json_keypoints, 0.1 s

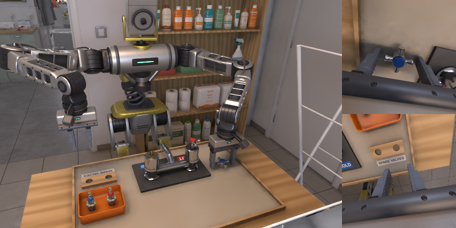R 427 -301 995, 0 0 -100, -1 -100 0, 36. L 516 182 866, 0 0 -100, -2 -100 0, 74. Base. Camera 1138 -274 1437, -84 33 -44, 35 94 2
{"right": {"points": [427.1, -301.2, 1114.7, 427.5, -273.0, 994.8, 426.7, -328.9, 994.7]}, "left": {"points": [515.9, 182.1, 986.0, 515.2, 134.9, 866.0, 516.9, 229.1, 865.9]}, "base": [0.0, 0.0, 0.000]}

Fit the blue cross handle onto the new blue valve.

{"right": {"points": [426.8, -301.2, 1114.9, 427.2, -272.9, 995.0, 426.4, -328.8, 994.8]}, "left": {"points": [515.2, 182.4, 986.0, 514.7, 155.3, 865.9, 515.7, 209.6, 866.0]}, "base": [-0.2, 0.0, 0.000]}
